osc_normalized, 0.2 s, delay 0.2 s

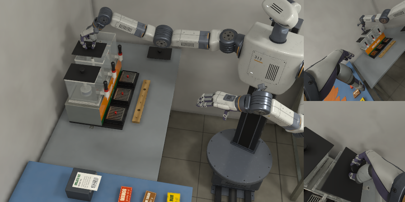R 373 -904 377, 3 1 -100, 35 -94 0, 20, tips 15 29 124, 24 63 126, 6 64 125, -10 43 56, -22 42 51. L 573 -88 525, 0 -36 -93, 0 93 -36, 96, tips 15 12 123, 21 -106 124, 4 -106 125, -13 -107 122, -28 -104 102. Base. Camera 1471 165 1527, -59 -35 -73, -52 85 1

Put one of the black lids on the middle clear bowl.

[0.019, 0.041, -0.022, 0.014, 0.002, -0.014, 0.89, 0.000, 0.000, 0.000, 0.000, 0.000, 0.000, 0.000, 0.000, 0.000, 0.000, 0.000, 0.000, 0.000, 0.000, 0.000, 0.000, 0.000, 0.000, 0.000, 0.000, 0.000, -1.00, 0.000, 0.000, 0.000, 0.000, 0.000, 0.000, 0.000, 0.000, 0.000, 0.000, 0.000, 0.000, 0.000, 0.000, 0.000, 0.000, 0.000, 0.000]
